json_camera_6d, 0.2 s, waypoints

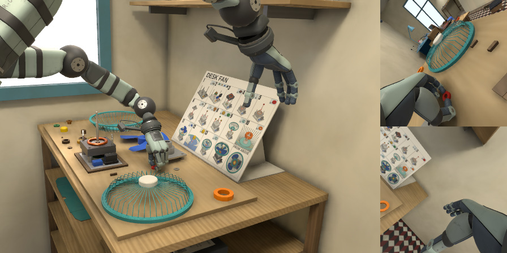R 153 -52 720, -4 95 30, 86 -12 50, 81, tips 13 -10 103, 18 89 104, 3 90 105, -11 90 102. L -107 132 1111, -1 97 25, -52 -22 83, 7, tips 14 -24 90, 15 -51 92, 5 -37 60, -8 -34 54. Base. Camera 469, 4 -95 -30
{"right": {"position": [0.153, -0.052, 0.720], "rotation": [-0.516, -0.274, 0.812, 0.856, -0.120, 0.503], "gripper": 0.081, "thumb": [0.013, -0.010, 0.103], "index": [0.018, 0.089, 0.104], "middle": [0.003, 0.090, 0.105], "ring": [-0.011, 0.090, 0.102]}, "left": {"position": [-0.107, 0.132, 1.111], "rotation": [-0.857, 0.126, -0.500, -0.515, -0.219, 0.828], "gripper": 0.007, "thumb": [0.014, -0.024, 0.090], "index": [0.015, -0.051, 0.092], "middle": [0.005, -0.037, 0.060], "ring": [-0.008, -0.034, 0.054]}, "base": [0.000, 0.000, 0.000]}

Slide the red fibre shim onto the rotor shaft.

{"right": {"position": [0.153, -0.052, 0.720], "rotation": [-0.516, -0.272, 0.812, 0.856, -0.120, 0.503], "gripper": 0.081, "thumb": [0.013, -0.010, 0.103], "index": [0.018, 0.089, 0.104], "middle": [0.003, 0.090, 0.105], "ring": [-0.011, 0.090, 0.102]}, "left": {"position": [-0.107, 0.128, 1.110], "rotation": [-0.857, 0.124, -0.500, -0.515, -0.219, 0.829], "gripper": 0.000, "thumb": [0.015, -0.027, 0.089], "index": [0.016, -0.045, 0.090], "middle": [0.005, -0.037, 0.057], "ring": [-0.008, -0.034, 0.052]}, "base": [0.000, 0.000, 0.000]}
